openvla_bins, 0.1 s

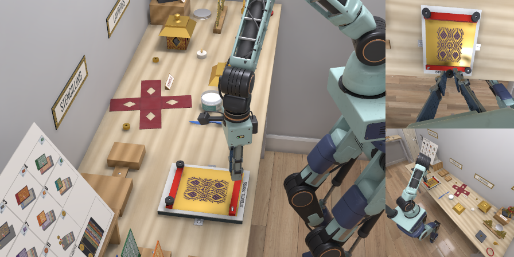R 112 108 1549, 2 77 63, -15 -62 77, 22. Base. Camera 1157, -3 -78 -63

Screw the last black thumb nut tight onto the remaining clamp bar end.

126 143 119 128 110 113 29 128 128 128
